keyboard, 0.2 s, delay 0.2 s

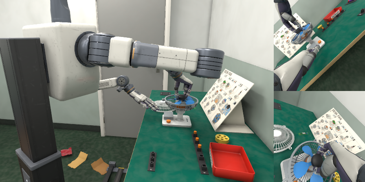R 249 326 986, -1 100 1, 88 0 48, 41, tips 14 18 124, 23 73 125, 7 73 125, -10 43 56, -22 41 51. L 21 449 1051, 8 100 -3, -94 9 33, 29, tips 56 -104 74, 26 -141 100, 4 -153 102, -18 -145 97, -40 -122 85. Base. Camera 1356, 0 29 96, 100 1 0

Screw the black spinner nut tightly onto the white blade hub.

R> e21 x15
